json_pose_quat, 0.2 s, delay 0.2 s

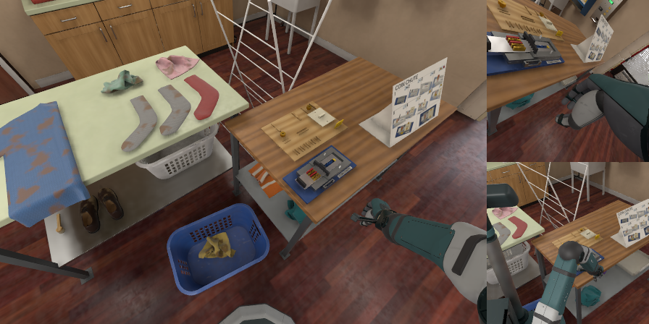R 388 476 106, -2 1 -100, 62 79 0, 23, tips 15 27 125, 21 66 126, 4 66 125. Base. Head 85 55. Camera -55 245 825, 5 57 -82, 100 -9 0
{"arm": {"position": [0.388, 0.476, 0.106], "rotation": [0.011, -0.325, -0.946, -0.002], "gripper": 0.023, "thumb": [0.015, 0.027, 0.125], "index": [0.021, 0.066, 0.126], "middle": [0.004, 0.066, 0.125]}, "base": [0.000, 0.000, 0.000], "head": [1.482, 0.958]}

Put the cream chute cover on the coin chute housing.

{"arm": {"position": [0.388, 0.476, 0.104], "rotation": [0.010, -0.326, -0.945, -0.001], "thumb": [0.015, 0.028, 0.125]}, "base": [0.081, 0.004, 0.107], "head": [1.481, 0.959]}
